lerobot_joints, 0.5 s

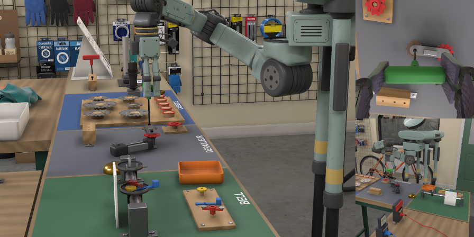R joints 51 107 -66 115 -64 103 -132, 608 73 151, 0 0 -100, -39 92 0, 73. Torso joints 610. Base. Camera 309 1680 452, 13 -96 -23, -99 -13 -1
{"j1.pos": 51.1, "j2.pos": 106.8, "j3.pos": -65.6, "j4.pos": 115.1, "j5.pos": -63.7, "j6.pos": 103.5, "j7.pos": -131.9, "grip.pos": 61, "t1.pos": 610.0, "forward.pos": 0.0, "left.pos": 0.0, "turn_left.pos": 0.0}

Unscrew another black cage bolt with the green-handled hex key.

{"j1.pos": 52.5, "j2.pos": 110.5, "j3.pos": -67.1, "j4.pos": 114.5, "j5.pos": -61.3, "j6.pos": 100.6, "j7.pos": -114.5, "grip.pos": 53, "t1.pos": 610.4, "forward.pos": 0.1, "left.pos": 0.0, "turn_left.pos": 0.0}
